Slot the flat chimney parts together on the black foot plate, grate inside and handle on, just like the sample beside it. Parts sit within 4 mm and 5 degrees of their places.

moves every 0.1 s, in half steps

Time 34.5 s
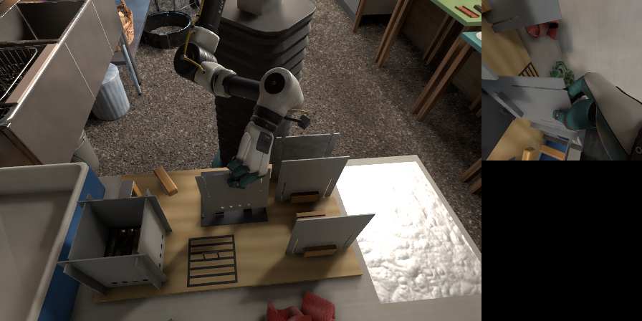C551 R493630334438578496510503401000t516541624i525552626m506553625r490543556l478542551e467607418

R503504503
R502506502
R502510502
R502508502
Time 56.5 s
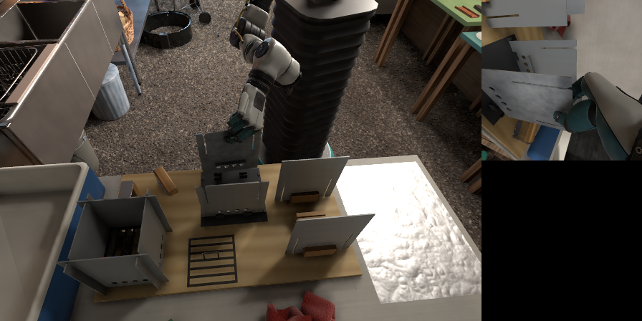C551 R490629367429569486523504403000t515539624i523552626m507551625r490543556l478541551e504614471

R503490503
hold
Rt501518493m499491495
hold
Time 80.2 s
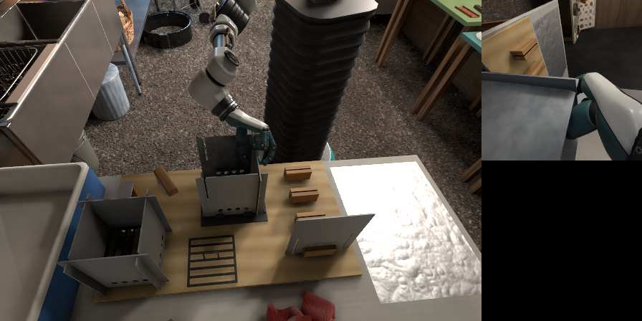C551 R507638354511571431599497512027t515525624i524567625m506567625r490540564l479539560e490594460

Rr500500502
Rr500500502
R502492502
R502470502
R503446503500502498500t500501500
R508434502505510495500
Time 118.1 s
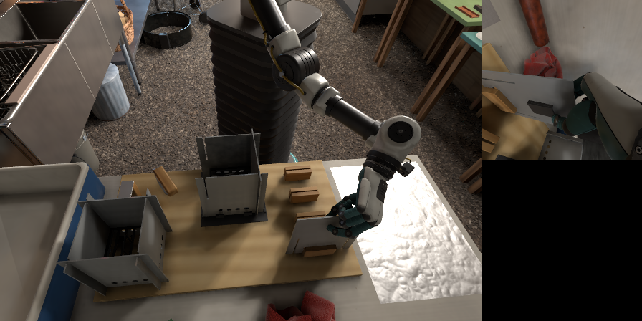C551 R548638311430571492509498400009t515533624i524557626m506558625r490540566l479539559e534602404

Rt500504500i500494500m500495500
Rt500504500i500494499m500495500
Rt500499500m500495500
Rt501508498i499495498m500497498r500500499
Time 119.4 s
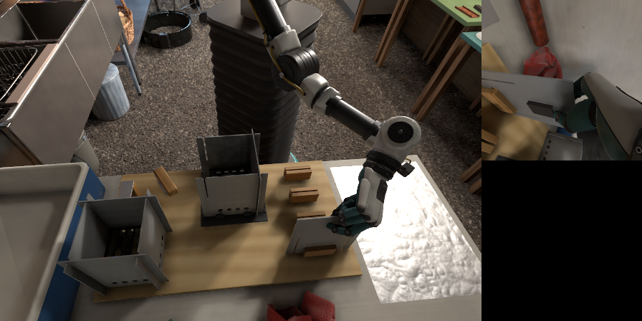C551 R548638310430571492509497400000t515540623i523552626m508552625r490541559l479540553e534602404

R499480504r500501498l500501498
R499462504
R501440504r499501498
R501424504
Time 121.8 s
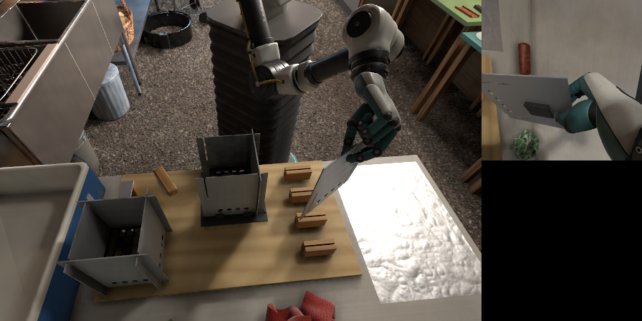C551 R548597325447571453564498423000t514539623i525552625m507552625r490543556l478541551e518614409

R498434536502462500500
R496434536500464500500
R496436536500464500500i498491497
R497442532502468500500
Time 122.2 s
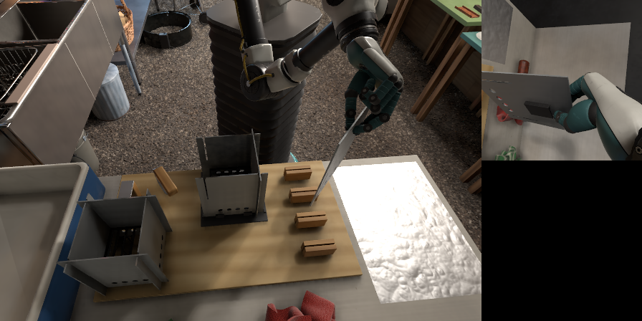C551 R547584332462570440584498445000t514540623i524552625m507552625r490543556l478541551e512611403

R498448528502472500500
R499456522500478498500
R500466518500482498500
R501478515
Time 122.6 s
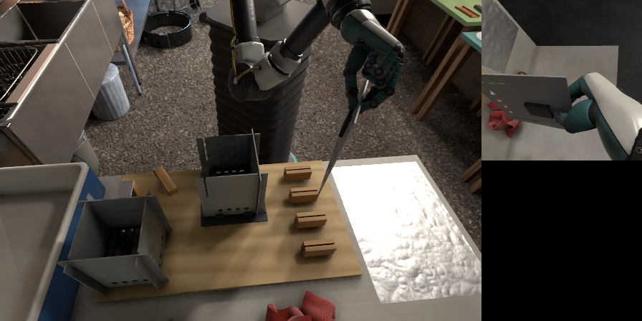C551 R547576336473571435592498461000t514539623i524552626m507552625r490543556l478541551e504607397

hold
hold
R501494504500500500500t500517493i498492497
hold
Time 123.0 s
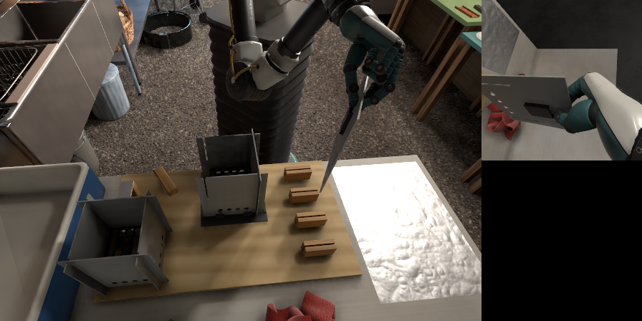C551 R547575336474571435592498462000t514539623i524552626m507552625r490543556l478541551e503606396

R499492504
hold
B499500497
B497499487
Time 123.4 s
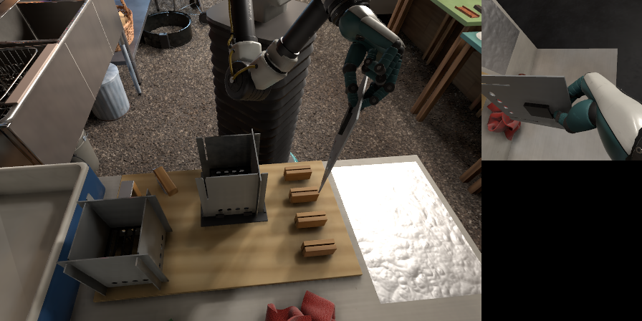C551 R547575336474571435592498462000t514539623i525552626m507552625r490543556l478541551e502606396

B493498472
B489498457
B485497444
B482497435
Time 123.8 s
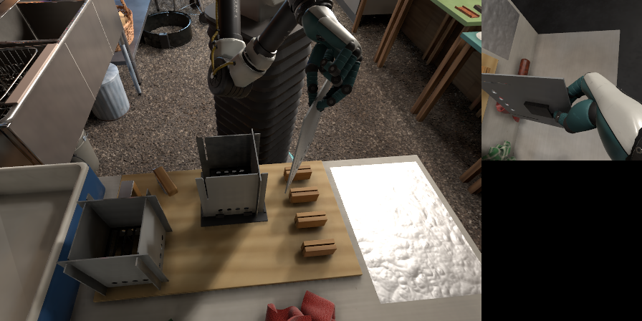C551 R526575336467571438587498451000t515539623i525552626m507552625r490543556l478541551e487606401

B481497428
B480497425
B480496424
B481496427
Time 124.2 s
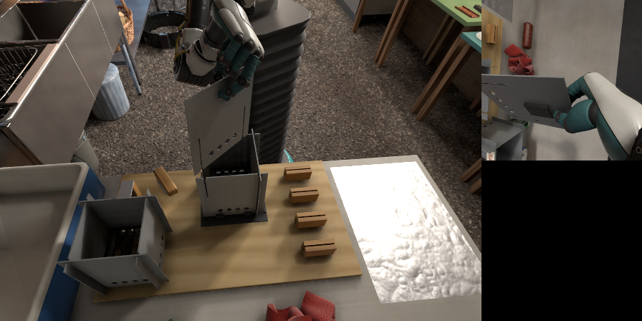C551 R485575345454571447575498434000t515539623i525552626m507552625r490543556l478541551e462606416

B483497435
B483497441
Rt501517493 B483496450
B489496468
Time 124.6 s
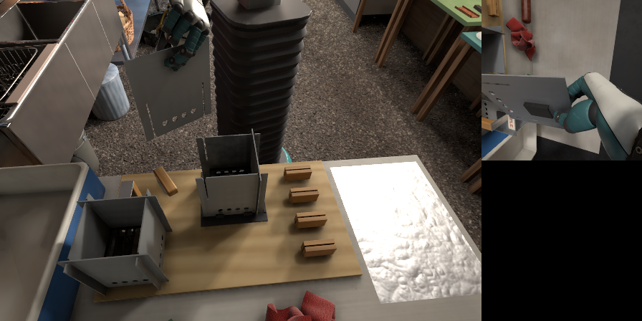C551 R465571360446570453564498423000t515539623i525551626m507552625r490543556l478541551e440604432

B497497486
hold
R512498491499498504500
hold
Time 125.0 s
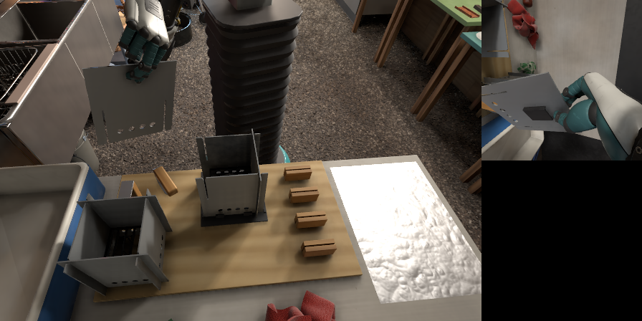C551 R447576358445572458560499420000t515539623i525551626m507552625r490543556l478541551e435604435

R518486512
R499494506
hold
hold
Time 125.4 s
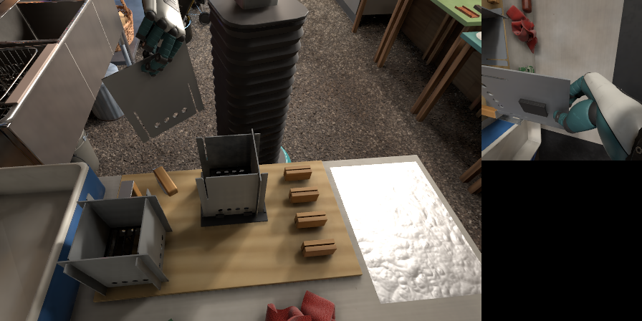C551 R453573360445571456561498421000t515539623i525552626m507552625r490543556l478541551e435603434

hold
R494504492i496491496m499492496
hold
R501502496500498502500
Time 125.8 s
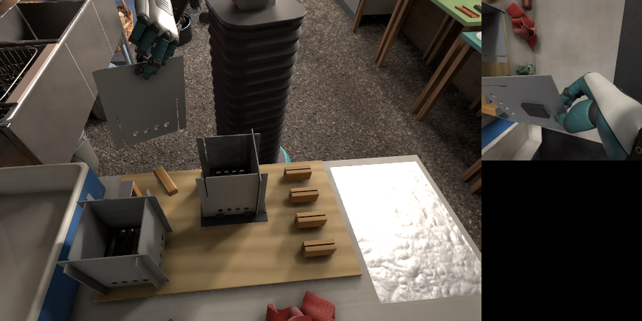C551 R451574359445571456561498421000t515539623i524552626m507552625r490543556l478541551e435603434

R503502495500492500500
R504506493502484500500i498490495
R506508493502476500500
R512510491500472500500
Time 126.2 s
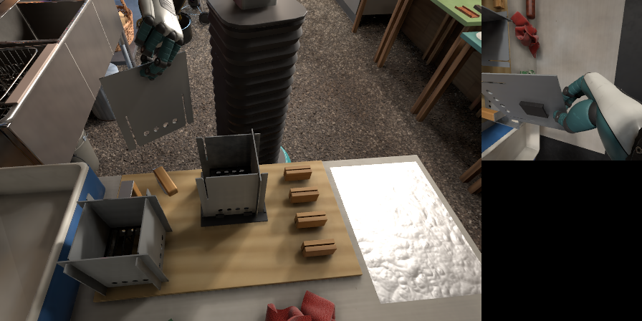C551 R453575359448572453566499425000t515539623i524552625m507552625r490543556l478541551e429601436

R519510490500468500500i497491496
R523508491500464500500
R525510491500462500500
R525510491500460500500
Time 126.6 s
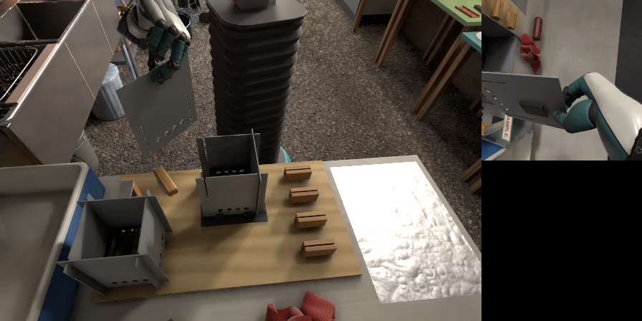C551 R458576357461571441583499444000t516539623i525551625m507552625r490543556l478541551e418596440

R525510491502460498500
R523510491502462498500
R523510489500462498500
R523510487500462498500
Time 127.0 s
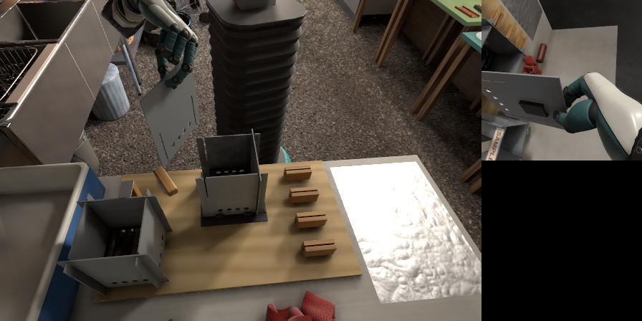C551 R464578355478571433595499468000t516539623i525551625m507552625r490543556l478541551e410589443

R523510487502460500500
R524508485502460500500
R524508485502462500500
R522508484500466500500
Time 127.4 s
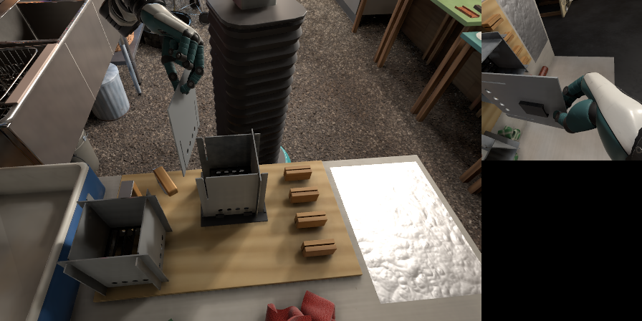C551 R470580353497572431600499495000t516539623i525551625m507552625r490543556l478541551e412588440

R518506486500468500500
R515506487500472500500
R511504488502478500500
R508504492502484500500
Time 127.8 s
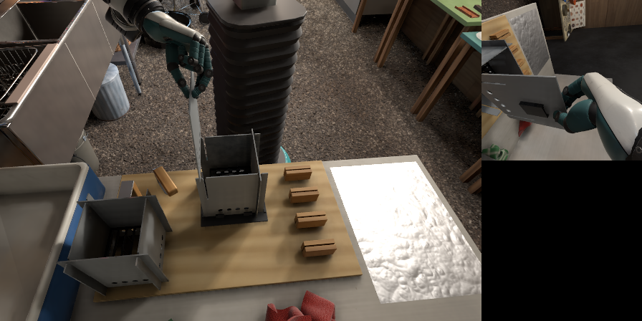C551 R474582352511572431599499515000t516539623i525551625m507552625r490543556l478541551e416589436

R502500492
hold
R497498493500500500500
hold
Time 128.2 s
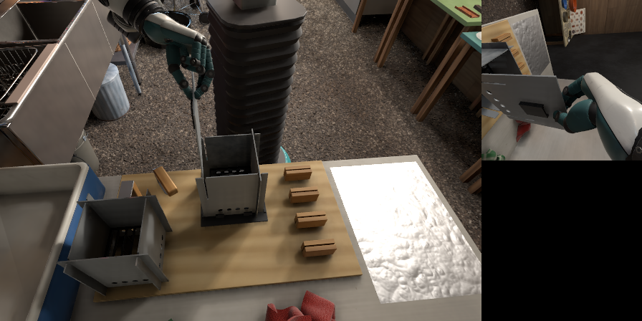C551 R475582351513572432598499518000t516539623i525551625m507552625r490543556l478541551e417589435

hold
R499502494
R501502494502504500500
R503504495504506501500
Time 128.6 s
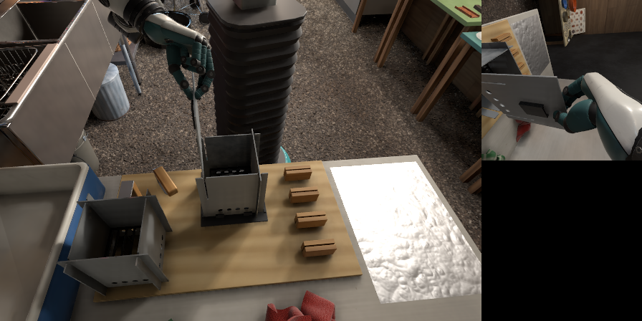C551 R475582351513572432598499517000t516539623i525551625m507552625r490543556l478541551e418590435

R503502495
R501502494502504500500
R501502494504504501500
R501502494504504501500
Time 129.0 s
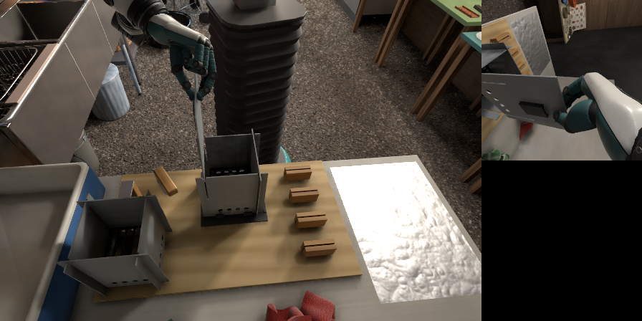C551 R476583351510574433599499514000t516539623i525551625m507552625r490543556l478541551e420591434

hold
hold
R497502495500500500500i497492497m498492495
hold
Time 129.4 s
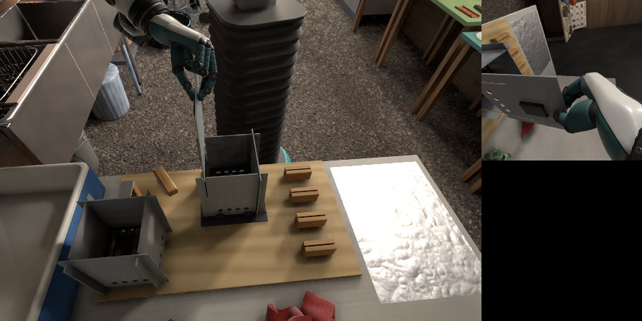C551 R476583351510574434599499513000t516539623i525551625m507552625r490543556l478541551e420591434

hold
R499502496i498490496m500494497
R499508496
R498516498
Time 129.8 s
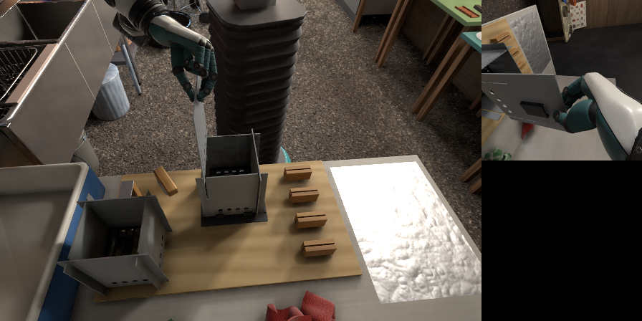C551 R476584351510574434599499513000t516539623i525552625m506552625r490543556l478541551e420592435

R499520496t499518493i496491497m499493496
R499520496
R499520494
R497512493
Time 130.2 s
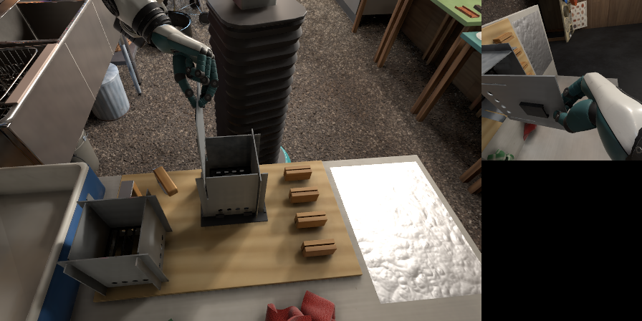C551 R476588352510574434599499513000t515539624i524552626m505552625r490543556l478541551e420593436

Ri498490496m501493497
R497500495
hold
Rm499491495
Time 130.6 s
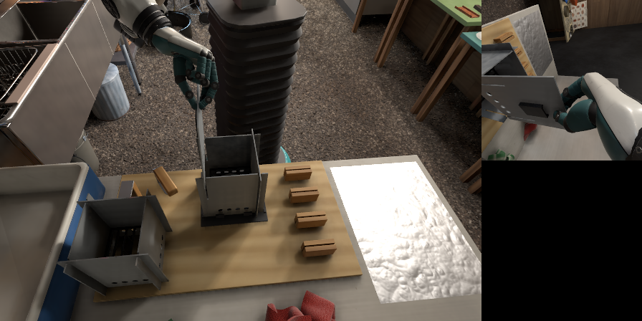C551 R476588351510574434599499513000t515539624i525551626m507552625r490543556l478541551e419593437

hold
hold
R498504491
R496506489
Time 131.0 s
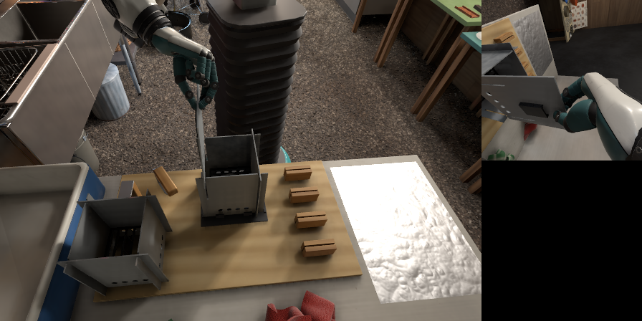C551 R476588351510574434599499513000t515539624i525551626m506552625r490543556l478541551e420593436

R495506487
hold
hold
hold
